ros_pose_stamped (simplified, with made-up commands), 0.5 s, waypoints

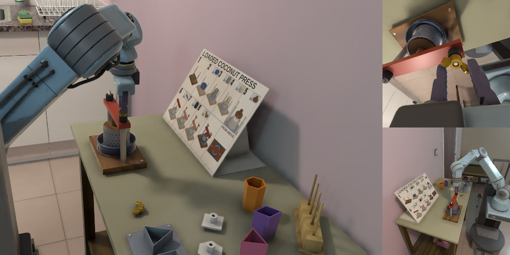R 260 -404 194, 0 1 -100, -99 12 0, 31. Camera -684 -166 612, 81 -39 -44, -39 -92 8
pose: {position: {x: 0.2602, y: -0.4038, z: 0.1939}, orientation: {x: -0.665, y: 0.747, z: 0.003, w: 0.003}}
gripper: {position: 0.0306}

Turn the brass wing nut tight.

pose: {position: {x: 0.2576, y: -0.4097, z: 0.1919}, orientation: {x: -0.502, y: 0.865, z: 0.002, w: 0.001}}
gripper: {position: 0.0284}
